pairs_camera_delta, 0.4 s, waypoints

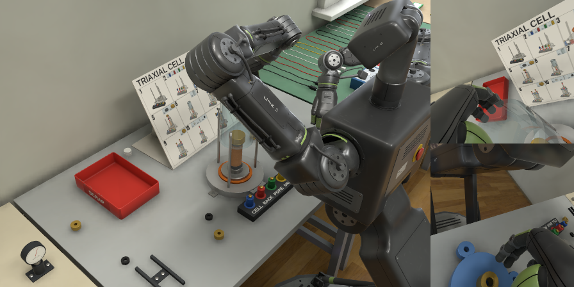R 357 -37 1494, 2 79 62, -21 61 -77, 44, tips 15 17 124, 24 76 125, 6 76 125, -10 40 66, -21 39 60. L 61 -133 1247, -2 79 61, 97 17 -19, 96, tips 10 12 122, 22 -99 124, 4 -98 124, -13 -90 122, -28 -111 97. Base. Camera 965, 1 -79 -62

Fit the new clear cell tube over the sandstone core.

R: position x=-1 y=+0 z=+0 grip=+1 thumb thumb_x=+0 thumb_y=+0 thumb_z=+0 index index_x=+0 index_y=+0 index_z=+0 middle middle_x=+0 middle_y=-1 middle_z=+0 ring ring_x=+0 ring_y=+0 ring_z=+0 little little_x=+0 little_y=+0 little_z=+0 | L: position x=+0 y=+71 z=+55 rotation rx=+0.1 ry=+0.0 rz=+0.0 grip=-15 thumb thumb_x=-1 thumb_y=-18 thumb_z=+3 index index_x=-1 index_y=+7 index_z=+1 middle middle_x=+1 middle_y=+9 middle_z=+0 ring ring_x=+1 ring_y=+9 ring_z=+0 little little_x=+0 little_y=+0 little_z=+0
